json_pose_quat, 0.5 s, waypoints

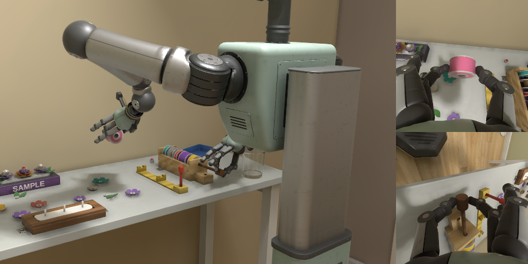R 379 -110 67, 1 57 -82, 0 82 57, 18, tips 0 -19 145, 23 82 144, 0 17 146, -23 82 144. L 644 168 193, 80 0 -60, 0 -100 1, 49, tips 0 35 145, 23 -78 145, 0 -32 146, -23 -78 145. Base. Camera -819 980 585, 75 -62 -23, -63 -78 3
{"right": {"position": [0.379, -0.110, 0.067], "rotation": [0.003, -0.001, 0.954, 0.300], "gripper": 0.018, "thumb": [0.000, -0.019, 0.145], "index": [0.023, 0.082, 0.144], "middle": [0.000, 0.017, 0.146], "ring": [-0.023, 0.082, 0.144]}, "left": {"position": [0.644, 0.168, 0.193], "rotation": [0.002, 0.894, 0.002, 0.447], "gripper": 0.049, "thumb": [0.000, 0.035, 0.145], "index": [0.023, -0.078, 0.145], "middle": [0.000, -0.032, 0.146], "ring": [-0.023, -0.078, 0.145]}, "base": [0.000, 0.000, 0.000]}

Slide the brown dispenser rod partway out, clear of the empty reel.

{"right": {"position": [0.373, -0.110, 0.066], "rotation": [0.001, -0.001, 0.954, 0.300], "gripper": 0.004, "thumb": [0.000, -0.014, 0.143], "index": [0.023, 0.078, 0.145], "middle": [0.000, 0.008, 0.143], "ring": [-0.023, 0.078, 0.145]}, "left": {"gripper": 0.035, "thumb": [0.000, 0.022, 0.143], "middle": [0.000, -0.010, 0.140]}}
